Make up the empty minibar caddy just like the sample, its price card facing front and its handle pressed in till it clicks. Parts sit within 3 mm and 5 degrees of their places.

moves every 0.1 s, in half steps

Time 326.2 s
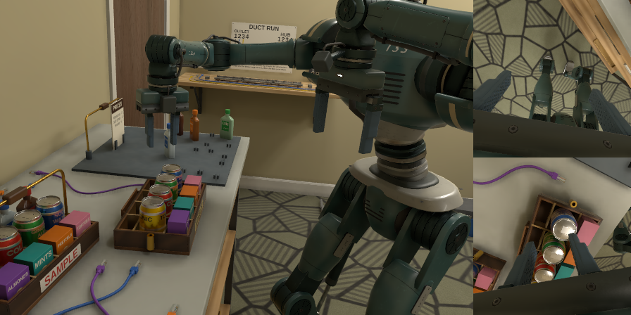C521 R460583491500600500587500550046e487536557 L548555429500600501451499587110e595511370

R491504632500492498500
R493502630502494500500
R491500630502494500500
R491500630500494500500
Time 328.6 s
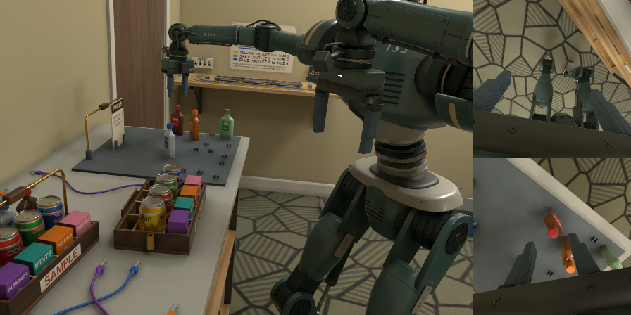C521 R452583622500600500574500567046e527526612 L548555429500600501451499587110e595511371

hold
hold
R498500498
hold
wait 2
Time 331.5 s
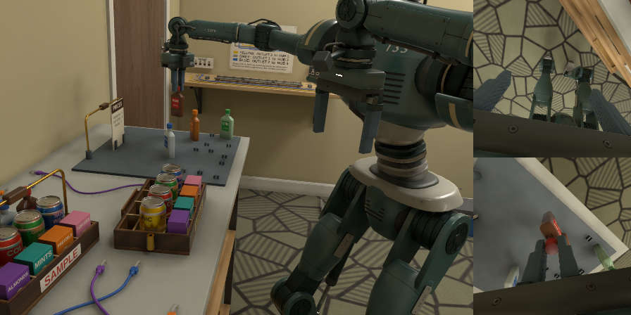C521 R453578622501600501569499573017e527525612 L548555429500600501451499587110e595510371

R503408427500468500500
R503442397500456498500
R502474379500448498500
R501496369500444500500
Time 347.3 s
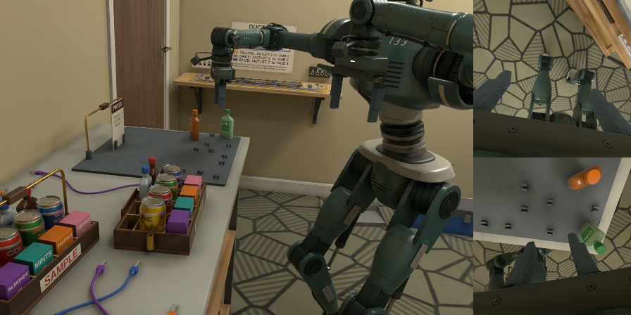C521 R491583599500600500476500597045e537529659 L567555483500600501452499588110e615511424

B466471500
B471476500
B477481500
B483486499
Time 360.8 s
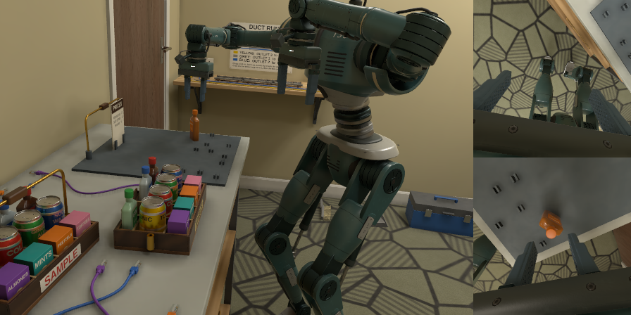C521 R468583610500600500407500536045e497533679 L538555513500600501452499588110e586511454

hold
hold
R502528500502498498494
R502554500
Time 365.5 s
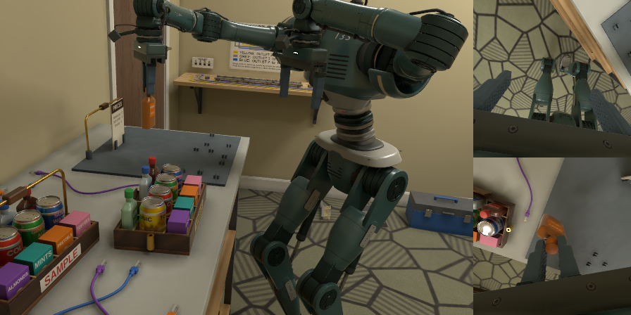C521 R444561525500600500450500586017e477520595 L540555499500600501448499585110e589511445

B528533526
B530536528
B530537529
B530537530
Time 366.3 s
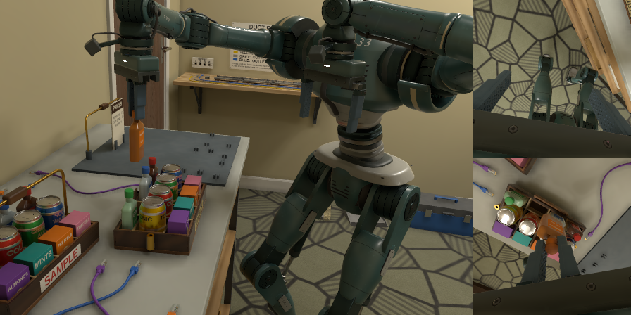C521 R450561466500600500437500578017e471520539 L548555455500600501435499576110e605511409

B516518515
B511512510
B505506505
hold
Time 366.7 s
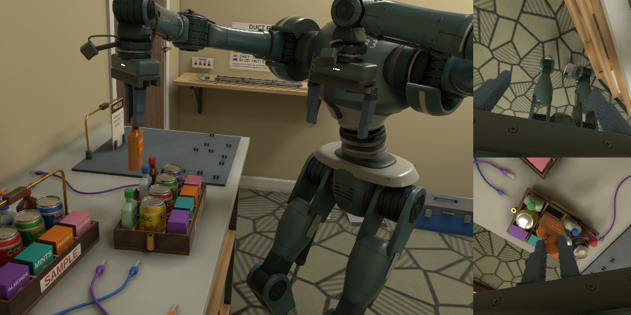C521 R452561456500600500435500576017e471520528 L550555448500600501433499574110e609511402

hold
hold
hold
hold
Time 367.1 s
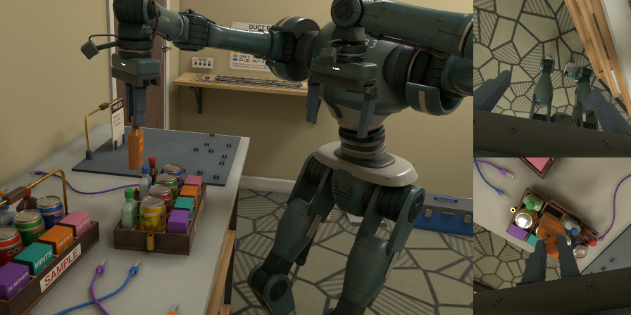C521 R452561457500600500435500576017e471520528 L550555449500600501433499574110e609511403

hold
hold
R503528504
R503556508502502500500
R501574508
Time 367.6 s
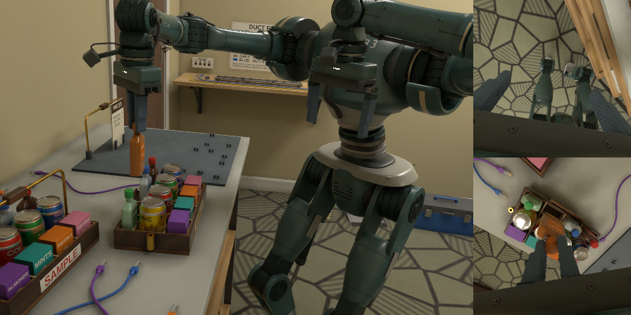C521 R452567458500600500435500576017e470523530 L550555449500600501433499574110e609511403

R500576502
R502578500
R500576500
R498574500
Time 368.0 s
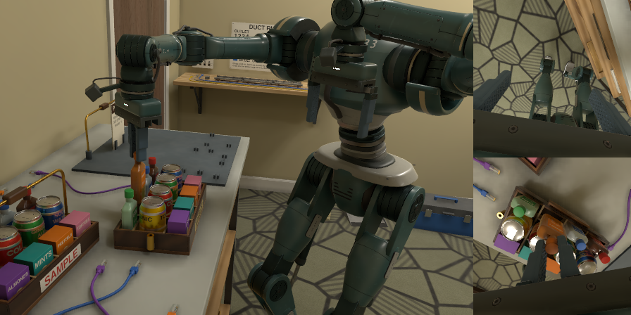C521 R452583458500600501436499577017e469530531 L550555449500600501433499574110e609511403

R500570500
R500554498
R500538498
R500518500
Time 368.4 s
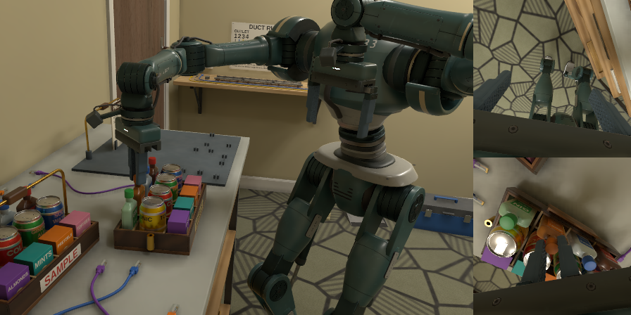C521 R452595458500600501436499577017e470536530 L550555449500600501433499574110e609511403

hold
hold
R500502500500500500510
R500502500500500500509
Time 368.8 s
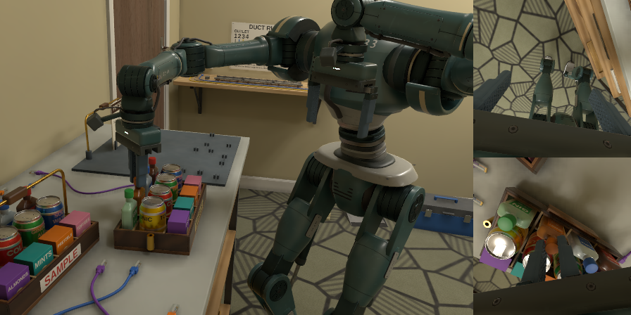C521 R452595458500600500436499577017e470536531 L550555449500600501433499574110e609511403

hold
hold
R500480500
R500444500
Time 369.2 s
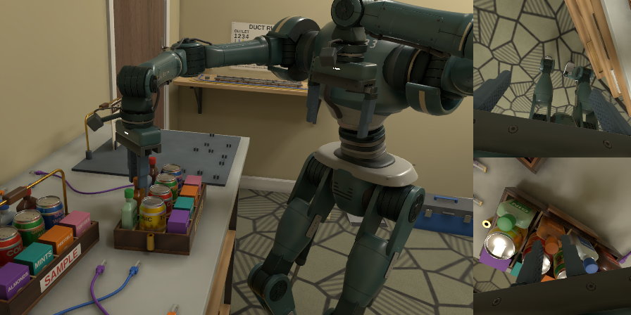C521 R452594458500600501436499577026e470536531 L550555449500600501433499574110e609511403

R497412508500498500519
R493396525500496500500
R481410555500492500500
R469446587502486498500
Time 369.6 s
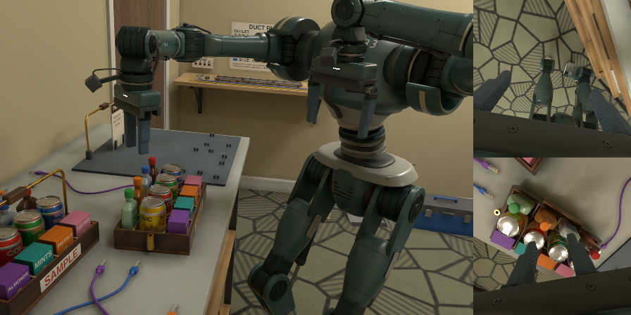C521 R450575463499600500433499575045e467527536 L550555449500600501433499574110e609511403

R458480610502480498500
R457496619500478500500
R457500619500478500500
R457500619500480500500
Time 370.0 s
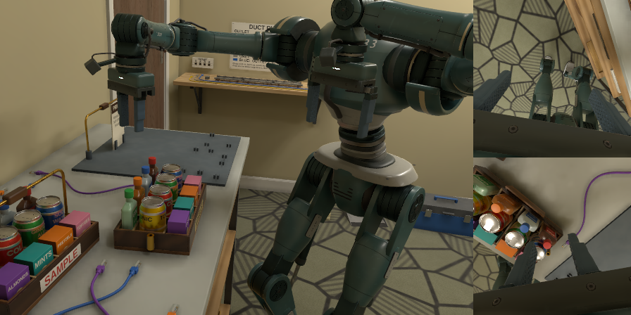C521 R442572487500600500423500564045e462527559 L550555449500600501433499574110e609511403

R457500619502480500500
R457500619502480500500
R457500619500480500500
R455502619500480498500
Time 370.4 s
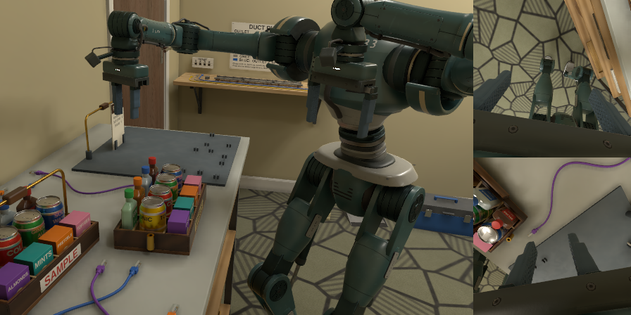C521 R433572512500600500415500552045e464528580 L550555449500600501433499574110e609511403

R455502619500478498500
R457500617502478500500
R457500619502480502500
R457500619500480500500
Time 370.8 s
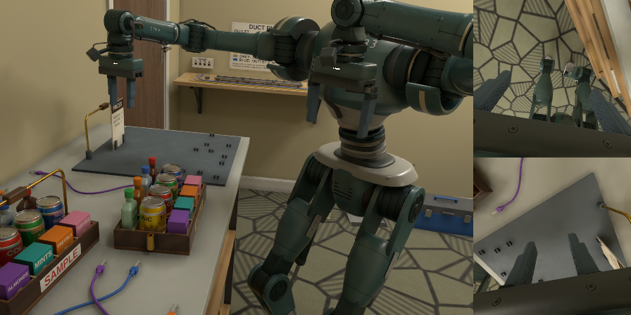C521 R424572537500600500408500538045e469528596 L550555449500600501433499574110e609511403

R457500619500478500500
R457500617500478500500
R457500619500478500500
R457500617500480500500
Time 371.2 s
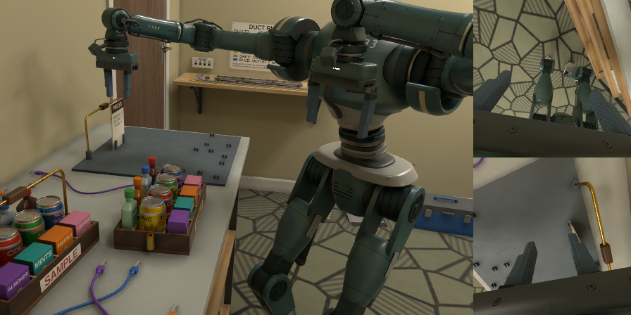C521 R415572562501600500403501524045e475529606 L550555449500600501433499574110e609511403

R459500606502482500500
R467502589502484502500
R478502561500488502500
R490500528
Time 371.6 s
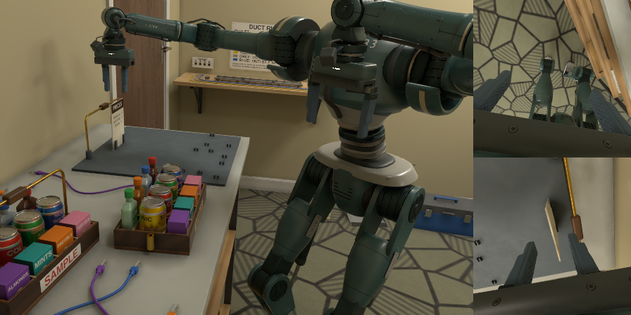C521 R409573581500600500401500513045e477529610 L550555449500600501433499574110e609511403

hold
hold
hold
R502532500502498498492
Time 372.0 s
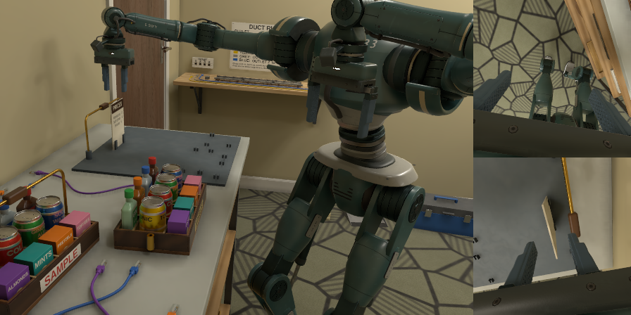C521 R408572581500600500401500512045e477529610 L550555449500600501433499574110e609511403

R504564499504498497500
R504574499
R502560500502500500492
R502534502
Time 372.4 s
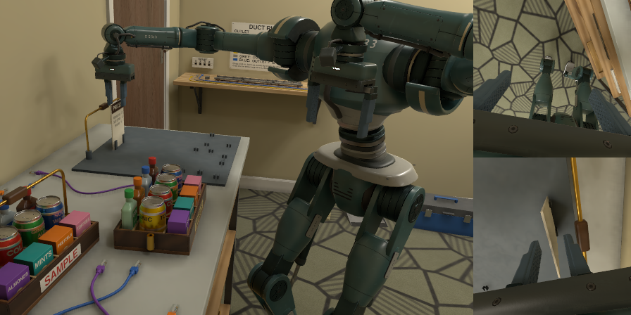C521 R409584581501600502401501511033e477531610 L550555449500600501433499574110e609511403

R500512500500500500492
hold
R500498500500500500492
hold
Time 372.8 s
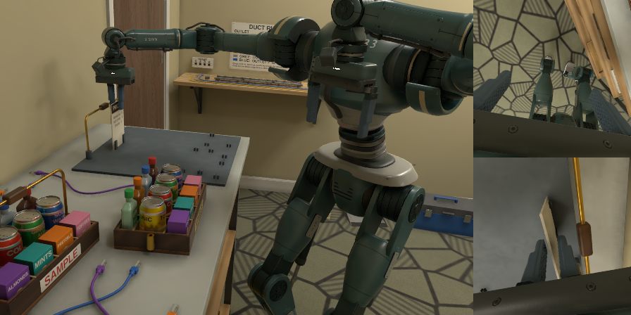C521 R409587581502600502401501511012e477531610 L550555449500600501433499574110e609511403

R500500500500500500495
hold
R500500500500500500497
hold
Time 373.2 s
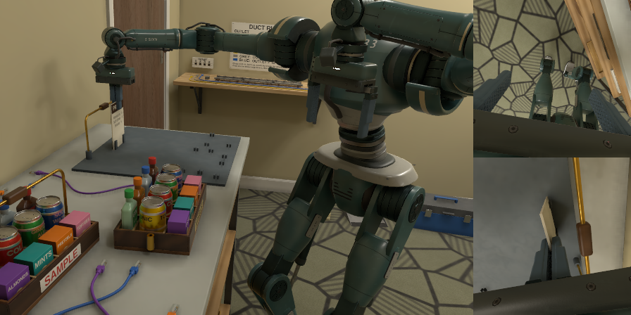C521 R409587581502600502401501511002e477531610 L550555449500600501433499574110e609511403

hold
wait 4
R500500502
hold
hold
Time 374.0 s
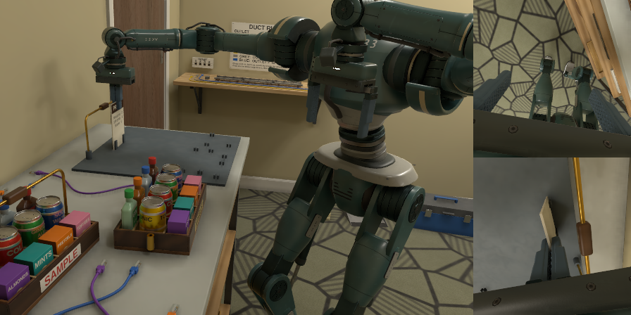C521 R409587582501600502401501511002e477531610 L550555449500600501433499574110e609511403

hold
R500482500
R500464500
R500442500
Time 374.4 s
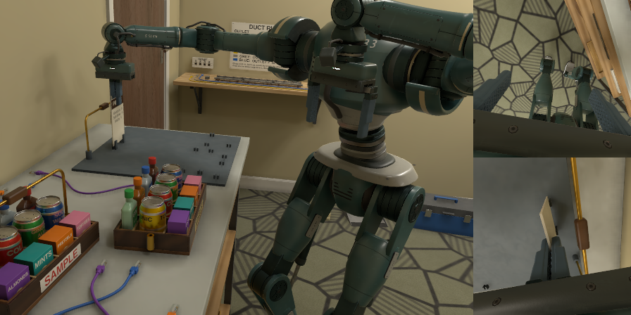C521 R409582582502600502401501511002e477530610 L550555449500600501433499574110e609511403

R503430494
R511430464e495482491 Le500500500
R523440428
R533462397500498500500
